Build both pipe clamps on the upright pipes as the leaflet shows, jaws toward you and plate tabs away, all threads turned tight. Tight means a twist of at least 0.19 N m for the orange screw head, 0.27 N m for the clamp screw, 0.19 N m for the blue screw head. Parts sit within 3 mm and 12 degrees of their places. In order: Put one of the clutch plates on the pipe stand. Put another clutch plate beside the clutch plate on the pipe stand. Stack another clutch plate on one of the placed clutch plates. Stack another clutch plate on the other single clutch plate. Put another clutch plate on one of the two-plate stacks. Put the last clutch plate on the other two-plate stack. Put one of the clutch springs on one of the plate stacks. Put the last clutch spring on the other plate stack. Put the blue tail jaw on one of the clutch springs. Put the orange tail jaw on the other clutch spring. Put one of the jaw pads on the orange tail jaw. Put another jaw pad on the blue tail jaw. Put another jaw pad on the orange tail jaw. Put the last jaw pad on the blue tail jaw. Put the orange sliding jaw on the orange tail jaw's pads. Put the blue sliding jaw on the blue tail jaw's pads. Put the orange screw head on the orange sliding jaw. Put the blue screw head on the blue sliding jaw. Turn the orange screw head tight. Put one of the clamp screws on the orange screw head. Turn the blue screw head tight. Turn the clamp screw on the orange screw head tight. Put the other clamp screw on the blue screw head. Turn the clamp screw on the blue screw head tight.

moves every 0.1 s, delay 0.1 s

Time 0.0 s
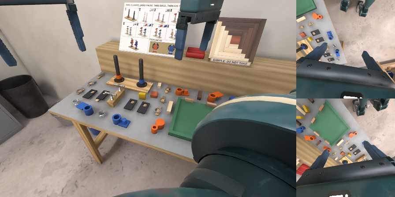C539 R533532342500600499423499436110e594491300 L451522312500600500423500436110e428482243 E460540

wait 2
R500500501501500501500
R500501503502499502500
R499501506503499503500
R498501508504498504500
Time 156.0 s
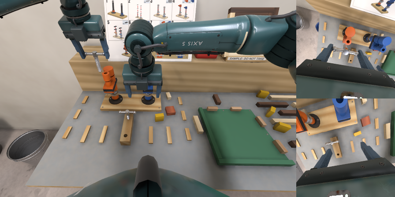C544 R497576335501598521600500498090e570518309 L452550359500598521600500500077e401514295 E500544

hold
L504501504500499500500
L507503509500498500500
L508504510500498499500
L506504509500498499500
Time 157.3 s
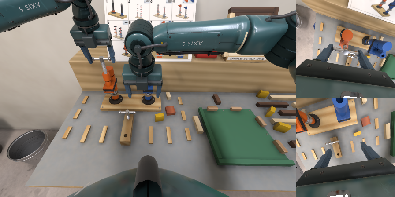C544 R497576335501598521600500498090e570518309 L455558363500598521600499503077e404517299 E500544

hold
L500503500
hold
hold
L500502500499508500500
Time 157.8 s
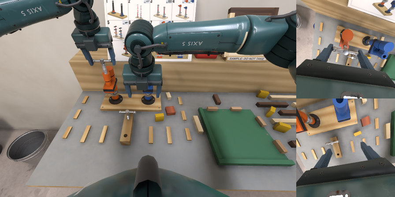C544 R497576335501598521600500498090e570518309 L455559363500598521600499503077e404518299 E500544

L500502500499516500500
L500502500500519500500
L500502500500520500500
L500502500500520500500
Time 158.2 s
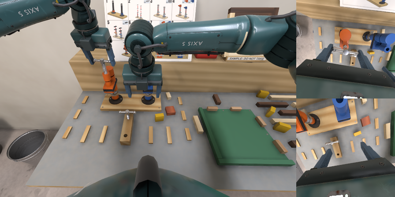C544 R497576335501598521600500498090e570518309 L455559363505598520597499477077e402519298 E500544

L500502500500518500514
L500502500500511500500
L500502501500504500500
hold
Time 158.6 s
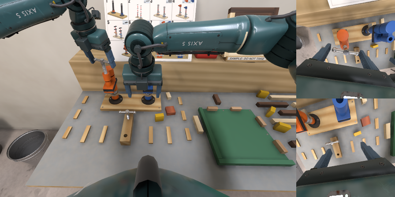C544 R497576335501598521600500498090e570518309 L455560363509598519592499461091e402521298 E500544

hold
L500499500
L501499501
L502498508500495500500
L502498515500491500500
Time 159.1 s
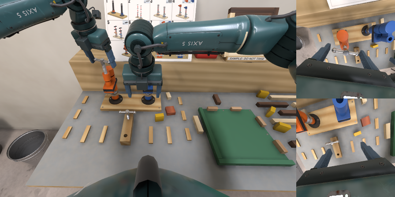C544 R497576335501598521600500498090e570518309 L455560364508598519593499464091e403520299 E500544

L492499515500489500500
L482499511500489500500
L485499506500493500500
hold
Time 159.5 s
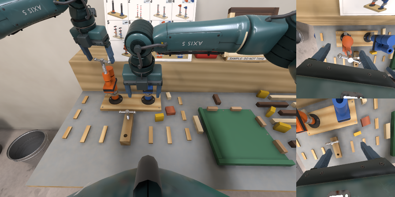C544 R497576335501598521600500498090e570518309 L451559369505598520597499477091e405520300 E500544

L500500500
hold
L499500498
L500500492
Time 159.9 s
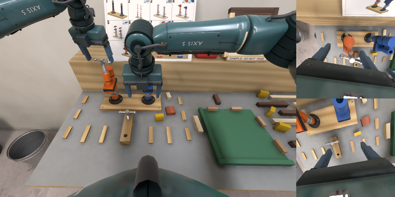C544 R497576335501598521600500498090e570518309 L450559369505598520597499477091e404520300 E500544

L500501484
L491501476e479498485
L480501473
L470501484
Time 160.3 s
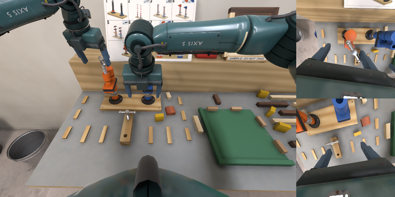C544 R497577335500598521600500498090e570518309 L448559362505598521597500478091e399520296 E500544

L467501501
L474501520
L485501532
L505501533
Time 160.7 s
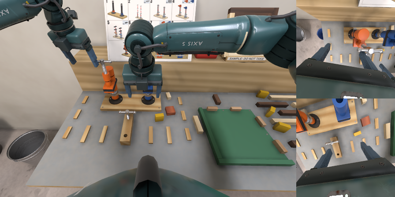C544 R497576335501598521600500498090e570518309 L436560364506598520597499477091e393521292 E500544

L523500526
L533500509
L532501492
L523502475
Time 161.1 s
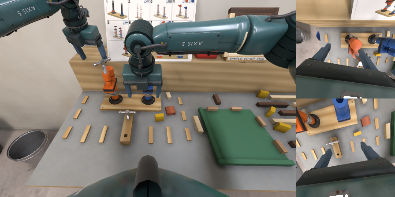C544 R497577335501598521600500498090e570518309 L447560371505598520597500477090e404521299 E500544

L508501466
L488501468
L473501479e474500479
L468501497
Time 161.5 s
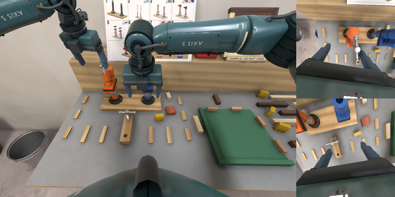C544 R497576335501598521600500498090e570518309 L445560360505598521597500478091e396521294 E500544

L470501516
L483501530
L501501535
L520500527
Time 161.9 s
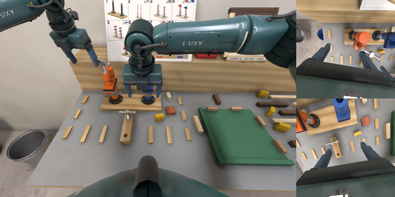C544 R497576335501598521600500498090e570518309 L436561368505598519597499477091e395521293 E500544

L533500513
L532500495
L527501478
R500500500 L510501467
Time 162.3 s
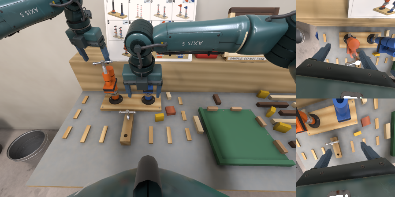C544 R497576335501598521600500498090e570518309 L449561368505598520597500477090e403521298 E500544

L491501466
L475501477
L467501494
L470501514
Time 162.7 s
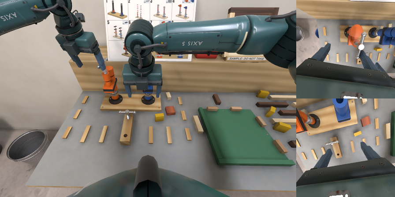C544 R497576335501598521600500498090e570518309 L442561359505598521597499477091e394521293 E500544

L479501528
L499501534
L517501530
L530501515e524493515
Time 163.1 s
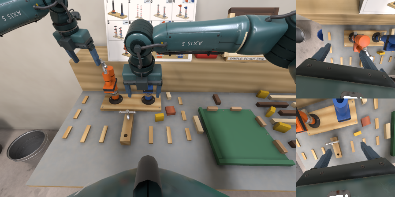C544 R497576335501598521600500498090e570518309 L439562371506598519597499476091e400522297 E500544

L533501499e514494508
L527501480
L515501468
L494501467
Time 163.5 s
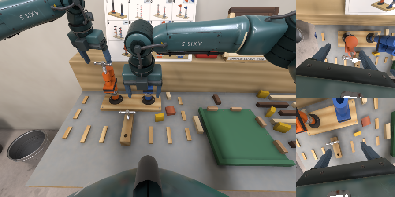C544 R497577335501598521600500498090e570518309 L449562365505598520597500477090e400521297 E500544

L477501474
L469501491
L468500509
L478500526
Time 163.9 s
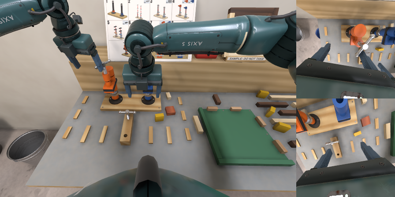C544 R497577335501598521600500498090e570518309 L440563360505598520597499477091e392522291 E500544

L493501535
L514501531
L528501520
L528500508
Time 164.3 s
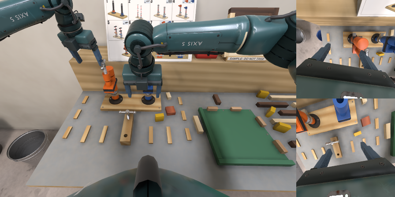C544 R497577335501598521600500498090e570518309 L440563372505598519597499476091e399523297 E500544

L521500499
L515500493
L511500491
L508500490
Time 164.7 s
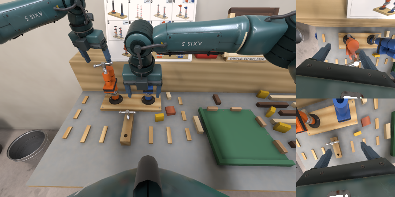C544 R497577335501598521600500498090e570518309 L448563371505598520598500478089e404522300 E500544

L507500487
L507500485
L506500485
L506500486
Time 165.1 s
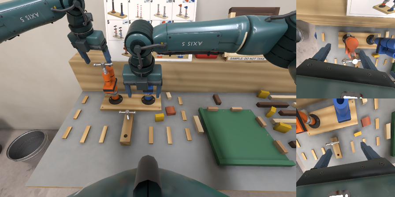C544 R497577335501598520600500498090e570518308 L448563369505597522598500480089e402522298 E500544

hold
hold
hold
L505499497
L505496504
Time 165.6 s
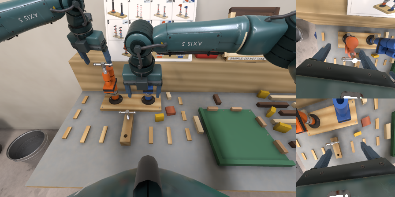C544 R497577335501598520600500498090e570518308 L448563368504597522598500481089e402522298 E500544

L505484506
L501475504e508487501
L495479489503502499500e489488490
L491487474506503498500
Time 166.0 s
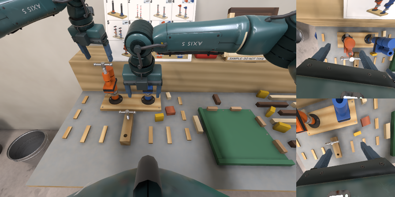C544 R497577335501598521600500498090e570518309 L449556370505598521597499477091e403518298 E500544

L488500464507503498500
R498501500 L488511459508503498500
R489508500 L488520459508503498500
R477516500 L488524461507503498500
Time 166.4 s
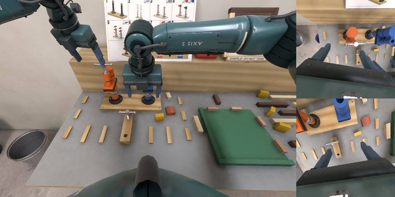C544 R497577335500598521600500498090e570518309 L445556357509595531596500473091e389520288 E500544

R467523500 L489529463506503498500
R462526500 L490532465506503498500
R467523499 L491534466506503497500
R475517499 L491533468506503497500
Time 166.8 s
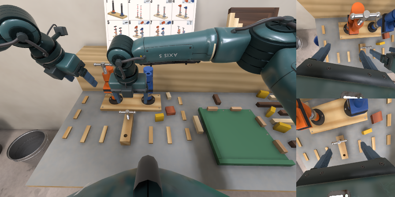C544 R482587335501598520600499498090e553525311 L440570338513590542595500469091e373531267 E500544

R487509500 L493527474505502498500
R496503500 L495520481503501499500
L498510491
L499503497
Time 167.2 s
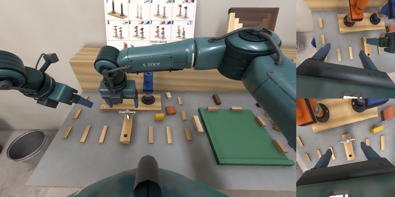C544 R477590335501598521600499498090e550527311 L437580329517587547594500466091e369535257 E500544

hold
hold
R502511505
R503521509
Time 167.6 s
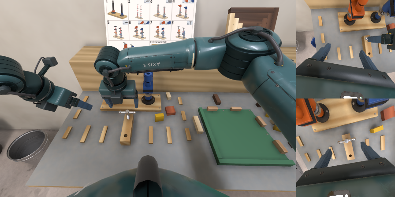C544 R477591335501598521600500498090e550527311 L437581328517587547594500466091e369535256 E500544

R502523509
R501520506
R501518503
R500518501
